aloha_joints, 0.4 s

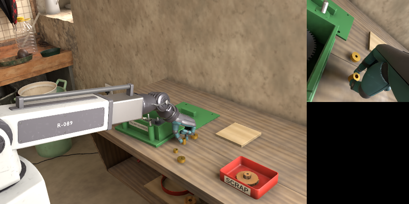R joints 10 77 109 -12 -41 21, 723 -133 28, 1 0 -100, 91 -41 0, 0, tips 15 34 122, 16 60 122, 7 33 77, -9 29 71, -16 30 60. Torso joints 659. Base. Camera -258 -791 743, 70 57 -42, 60 -79 -7
[0.178, 1.347, 0.109, -0.216, -0.722, 0.358, 0.00, 0.015, 0.034, 0.122, 0.016, 0.060, 0.122, 0.007, 0.033, 0.077, -0.009, 0.029, 0.071, -0.016, 0.030, 0.060, 0.659, 0.000, 0.000, 0.000]

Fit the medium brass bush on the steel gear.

[0.142, 1.452, 0.097, -0.229, -0.833, 0.388, 0.00, 0.018, 0.050, 0.116, 0.018, 0.046, 0.118, 0.007, 0.032, 0.071, -0.009, 0.029, 0.065, -0.016, 0.030, 0.057, 0.659, 0.000, 0.000, 0.000]
